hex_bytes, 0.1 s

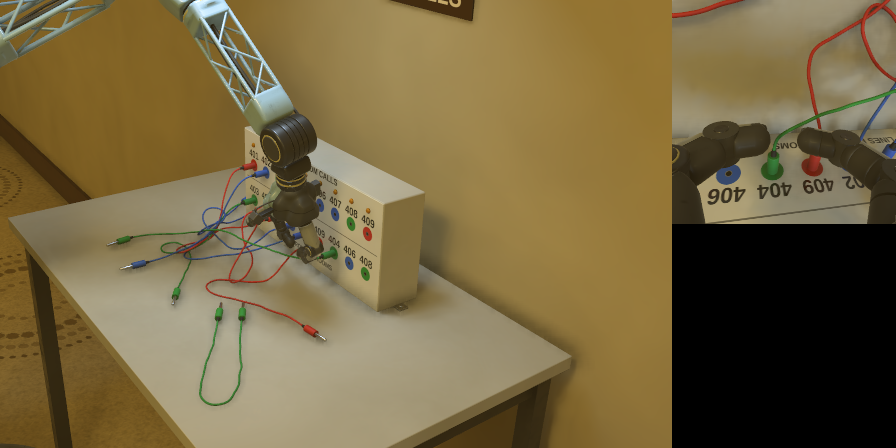R -60 782 1505, 5 97 25, -61 -17 77, 21, tips 0 -23 158, 30 125 157, 0 21 160, -30 124 157. Base. Camera 888, 1 43 90, 100 -3 0

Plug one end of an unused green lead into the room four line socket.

83E8117067FC80275ADCE800800800800800800800800800800800800800800800
